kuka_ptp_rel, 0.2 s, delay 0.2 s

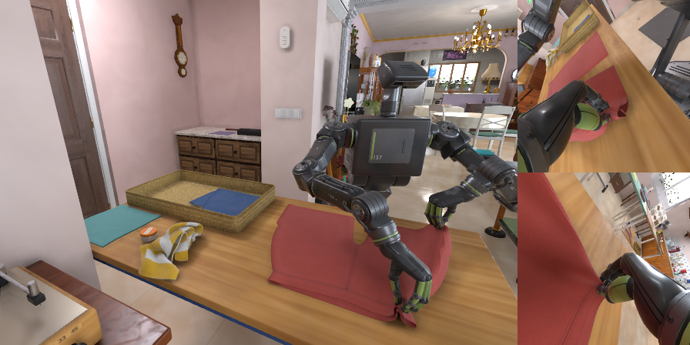R joints 70 27 -65 59 77 -55 -44, 674 -159 837, 26 -15 -95, 46 89 -1, 2, tips 14 38 125, 20 56 125, 2 54 127, -13 48 121, -27 50 109. L joints 45 34 -40 116 89 -94 -40, 351 82 871, 0 0 -100, 28 96 0, 0, tips 14 -38 125, 22 -52 126, 3 -55 126, -13 -49 123, -28 -49 109. Torso joints 349. Base. Camera 1159 -437 1295, -95 -9 -31, -9 100 -1

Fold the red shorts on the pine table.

R: PTP_REL {A1 0.30, A2 0.46, A3 0.20, A4 0.54, A5 0.13, A6 -0.56, A7 0.14}
R: GRIP(0.0)
L: PTP_REL {A1 2.16, A2 -1.92, A3 -0.38, A4 0.62, A5 0.41, A6 -0.78, A7 3.28}
L: GRIP(0.0)
